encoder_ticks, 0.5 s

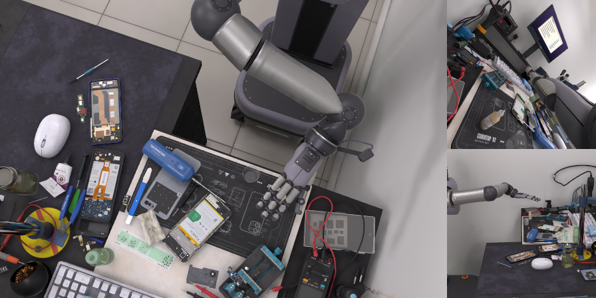R joints 99 9 76 93 37 94 -73, 576 61 108, 41 -14 -90, 85 -30 44, 25, tips 48 87 63, 22 120 83, 4 129 86, -15 121 83. Torso joints 624. Camera 718 -20 912, -22 -9 -97, -35 94 -1
3172,2152,2917,3106,2470,3119,1214,25,48,87,63,22,120,83,4,129,86,-15,121,83,624

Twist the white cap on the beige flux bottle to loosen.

3095,2084,2863,3012,2448,3144,1301,24,47,87,62,22,121,81,3,128,86,-15,122,82,624
